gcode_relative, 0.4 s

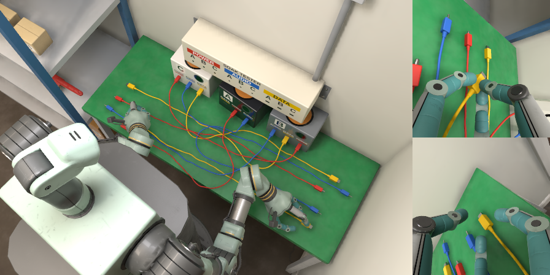R 410 -372 45, 8 -81 -57, -6 57 -82, 44, tips 0 -30 147, 26 15 147, -26 15 146. L 373 328 64, 49 68 -54, 30 45 84, 7, tips 0 5 145, 18 -6 147, -9 -4 147. Base. Camera 60 -323 1372, 27 26 -93, 63 -77 -3

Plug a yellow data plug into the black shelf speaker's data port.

T1 G91 G1 X0.0 Y0.0 Z0.0 A0.0 B0.0 C0.0 S44.5
T2 G91 G1 X14.8 Y-22.5 Z10.0 A0.9 B-0.2 C-16.3 S0.0
